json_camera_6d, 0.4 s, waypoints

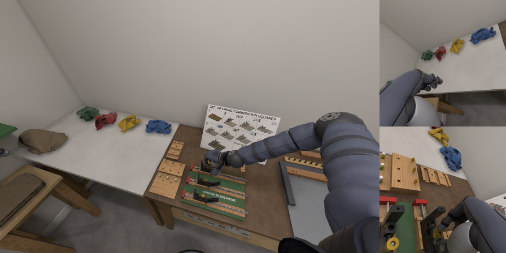R 105 213 753, -5 69 72, -61 -59 53, 3, tips 14 33 124, 16 57 125, 6 44 64, -10 41 57, -22 41 52. L -436 101 285, 0 74 68, 24 66 -72, 96, tips 15 12 123, 21 -106 124, 4 -106 125, -13 -107 122, -28 -104 102. Base. Camera 746, 0 -74 -68
{"right": {"position": [0.105, 0.213, 0.753], "rotation": [-0.789, 0.411, -0.457, -0.612, -0.591, 0.526], "gripper": 0.003, "thumb": [0.014, 0.033, 0.124], "index": [0.016, 0.057, 0.125], "middle": [0.006, 0.044, 0.064], "ring": [-0.010, 0.041, 0.057], "little": [-0.022, 0.041, 0.052]}, "left": {"position": [-0.436, 0.101, 0.285], "rotation": [0.971, -0.162, 0.175, 0.238, 0.657, -0.715], "gripper": 0.096, "thumb": [0.015, 0.012, 0.123], "index": [0.021, -0.106, 0.124], "middle": [0.004, -0.106, 0.125], "ring": [-0.013, -0.107, 0.122], "little": [-0.028, -0.104, 0.102]}, "base": [0.000, 0.000, 0.000]}

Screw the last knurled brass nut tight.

{"right": {"position": [0.106, 0.214, 0.752], "rotation": [-0.993, -0.084, 0.084, 0.119, -0.723, 0.680], "gripper": 0.000, "thumb": [0.018, 0.049, 0.119], "index": [0.019, 0.045, 0.121], "middle": [0.006, 0.045, 0.062], "ring": [-0.011, 0.044, 0.055], "little": [-0.022, 0.042, 0.051]}, "left": {"position": [-0.436, 0.101, 0.284], "rotation": [0.971, -0.163, 0.175, 0.239, 0.658, -0.715], "gripper": 0.096, "thumb": [0.015, 0.012, 0.123], "index": [0.021, -0.106, 0.124], "middle": [0.004, -0.106, 0.125], "ring": [-0.013, -0.107, 0.122], "little": [-0.028, -0.104, 0.102]}, "base": [0.000, 0.000, 0.000]}
